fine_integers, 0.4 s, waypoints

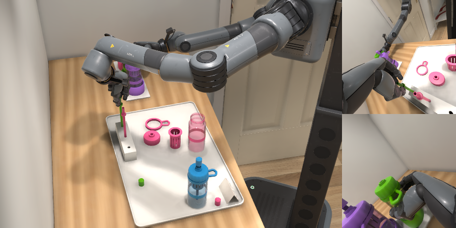R 669 39 89, 25 94 -26, 97 -26 0, 50, tips 16 11 124, 26 77 125, 6 79 125, -14 43 56. L 550 360 165, 0 1 -100, -3 100 1, 19, tips 17 -29 124, 25 -65 124, 6 -64 124, -13 -40 67. Camera -85 1511 1183, 28 -72 -64, -93 -37 0
66927,3938,8864,-16099,-12347,-12355,5026,1629,1144,12359,2633,7748,12454,560,7892,12482,-1359,4306,5607,55001,35999,16507,-466,31364,111,1938,1684,-2879,12367,2514,-6492,12446,560,-6442,12427,-1309,-4004,6652

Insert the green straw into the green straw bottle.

66927,3931,8852,-16095,-12359,-12363,3523,1797,4152,11780,2634,6262,12252,460,6328,12068,-1339,4316,5610,55003,35988,16535,-465,31365,110,536,1687,-3727,12369,2488,-5809,12450,560,-5650,12433,-1312,-4004,6676
